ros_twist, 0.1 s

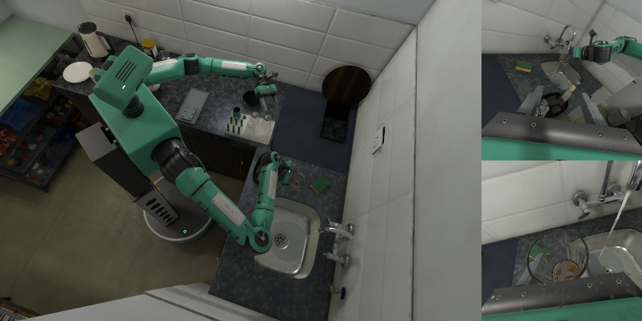R 517 -557 1089, 41 -72 -57, -87 -49 -1, 67. L 649 -176 1176, -32 -88 -35, -93 22 30, 69. Base. Camera -4 -670 2223, 29 31 -91, 78 -63 4

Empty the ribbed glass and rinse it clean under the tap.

right_twist: {linear: {x: 0.002, y: 0.003, z: 0.001}, angular: {x: 0.00, y: 0.00, z: 0.00}}
right_gripper: {position: 0.057}
left_twist: {linear: {x: 0.000, y: 0.000, z: 0.000}, angular: {x: 0.00, y: 0.00, z: 0.00}}
left_gripper: {position: 0.069}
cmd_vel: {linear: {x: 0.009, y: -0.055}, angular: {z: -0.30}}
